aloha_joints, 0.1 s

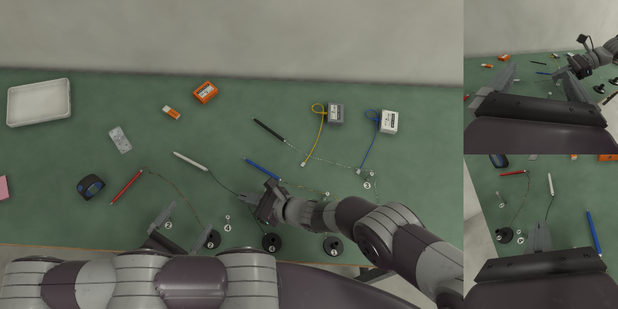R joints -51 41 75 45 -39 -39 -165, 313 268 937, 14 81 -57, 99 -17 0, 2. L joints 110 78 2 123 -120 -74 156, 192 367 1035, 97 -23 -7, -23 -97 -6, 94. Torso joints 866. Camera -10 176 1922, 40 15 -90, 33 -94 -2
[1.928, 1.365, 0.039, 2.145, -2.095, -1.285, 2.723, 1.00, -0.891, 0.712, 1.304, 0.793, -0.687, -0.685, -2.883, 0.02, 0.866]

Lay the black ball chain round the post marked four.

[1.927, 1.365, 0.038, 2.145, -2.093, -1.285, 2.725, 1.00, -0.925, 0.707, 1.282, 0.816, -0.790, -0.698, -2.849, 0.06, 0.866]
